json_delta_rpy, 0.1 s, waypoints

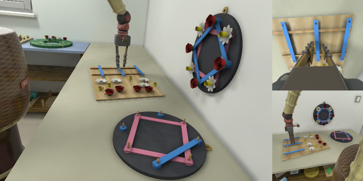R 609 405 844, 0 -1 -100, 99 15 0, 27. Base. Camera 513 -656 1161, 18 89 -42, 98 -15 10

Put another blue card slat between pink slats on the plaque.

{"arm": {"position": {"x": 0.3, "y": -0.8, "z": 0.5}, "rotation": {"roll": 0.2, "pitch": 0.0, "yaw": -0.1}}, "base": {"forward": -0.1, "left": 0.0, "turn_left": 0.0}}
